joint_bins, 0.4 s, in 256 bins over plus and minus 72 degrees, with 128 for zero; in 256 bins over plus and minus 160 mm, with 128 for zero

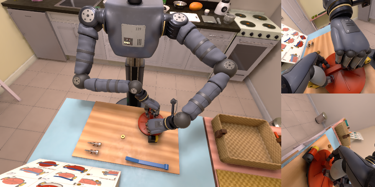R joints 42 12 -79 104 31 -58 -15, 393 139 61, 38 3 -93, -7 100 0, 16, tips 15 25 125, 15 68 126, 6 43 74, -10 41 66, -22 39 59. L joints 74 44 -104 87 121 -49 -59, 464 144 58, -22 -1 -98, -7 100 0, 16, tips 15 -25 125, 15 -69 126, 7 -42 73, -10 -41 65, -22 -40 59. Torso joints 814. Camera 811 55 770, -64 1 -77, -5 100 5

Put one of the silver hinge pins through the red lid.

130 130 134 137 135 120 133 42 128 128 128 128 128 128 128 128 128 128 127 128 128 128 128 130 129 128 130 128 127 130 39 128 128 128 128 128 128 128 127 129 128 129 129 129 129 129 128
